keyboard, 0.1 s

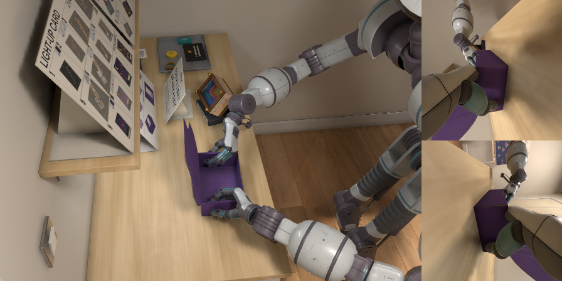R 3 1227 1121, -75 59 -29, 24 -17 -96, 6, tips 22 46 153, 30 72 154, 5 72 155. L 25 1221 889, -82 56 14, -12 8 -99, 7, tips 23 -49 153, 30 -77 153, 6 -76 153. Base. Camera 2063, 1 71 71, 100 -1 0

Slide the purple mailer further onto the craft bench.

R> r4 l1 x6 L> a1 r3 s1 q1 l1 x7
